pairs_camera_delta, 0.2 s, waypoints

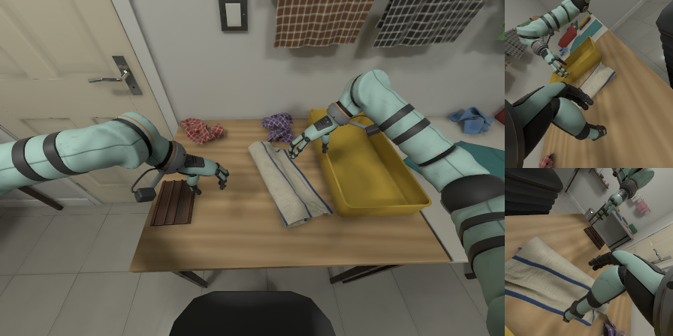R 166 -45 539, -1 62 78, -98 14 -11, 81, tips 12 -11 103, 18 89 104, 4 89 106. L -103 49 448, 0 62 78, -94 27 -22, 43, tips 13 -11 105, 18 -67 106, 3 -67 106. Base. Head 0 43. Camera 542, 0 -62 -78

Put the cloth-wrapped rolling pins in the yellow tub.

R: position x=-31 y=+7 z=+16 rotation rx=-0.1 ry=-2.1 rz=-3.0 thumb thumb_x=+0 thumb_y=+0 thumb_z=+0 index index_x=+0 index_y=+0 index_z=+0 middle middle_x=+0 middle_y=+0 middle_z=+0 | L: position x=+0 y=+0 z=+0 grip=-1 thumb thumb_x=+0 thumb_y=+0 thumb_z=+0 index index_x=+0 index_y=+0 index_z=+0 middle middle_x=+0 middle_y=+0 middle_z=+0 | base forward=+0 left=+0 turn_left=+0.0
